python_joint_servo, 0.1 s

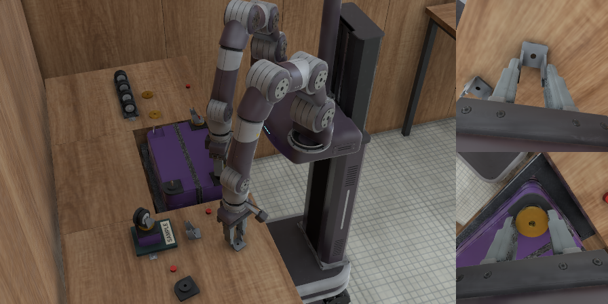R joints -48 28 24 100 0 27 78, 311 94 72, 0 0 -100, 49 87 0, 45. L joints 30 18 42 102 1 18 -93, 341 347 39, 1 0 -100, 89 46 0, 37. Torso joints 707. Base. Camera 643 1355 1273, -20 -72 -66, -96 28 -1
right.servo_j([-0.844, 0.491, 0.425, 1.748, 0.002, 0.476, 1.354])
right.gripper.move(0.045)
left.servo_j([0.516, 0.321, 0.733, 1.777, 0.020, 0.308, -1.628])
left.gripper.move(0.037)
torso.move(0.707)
base.move(0.000, 0.000, 0.000)

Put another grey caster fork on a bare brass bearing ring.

right.servo_j([-0.845, 0.504, 0.432, 1.742, 0.002, 0.460, 1.355])
right.gripper.move(0.035)
left.servo_j([0.513, 0.329, 0.734, 1.771, 0.015, 0.307, -1.621])
left.gripper.move(0.000)
